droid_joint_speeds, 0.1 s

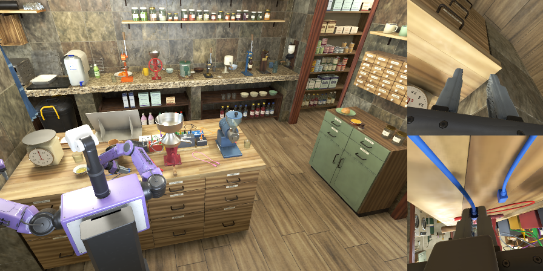R joints 110 -6 40 68 67 117 108, 552 -149 40, 1 -75 -66, 100 2 0, 11. L joints 146 57 31 74 -39 -92 44, 570 510 214, 23 6 -97, -24 97 0, 38. Torso joints 762. Base. Camera -806 -64 1128, 75 -39 -53, -45 -89 1

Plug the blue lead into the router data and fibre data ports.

[0.31, -0.15, 0.25, 0.41, 0.32, 0.18, 0.31, 1.00, -0.11, -0.55, -0.10, 0.00, 0.65, -0.25, 0.87, 0.60, -0.006, 0.000, 0.000, 0.00]
